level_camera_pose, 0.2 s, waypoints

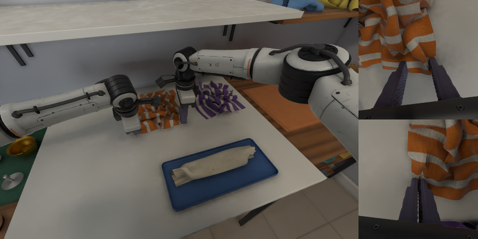R 17 454 455, -1 100 1, -17 -1 98, 4. L -173 441 407, -13 91 40, 30 42 -86, 41. Base. Head -10 45. Camera 1257, 0 71 71, 100 0 0
R504613364499600501483499598004 L457610352487591540530542414041 B500500500 E500500

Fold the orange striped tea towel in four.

R505613362499600502482497598006 L456612350486591539528541413042
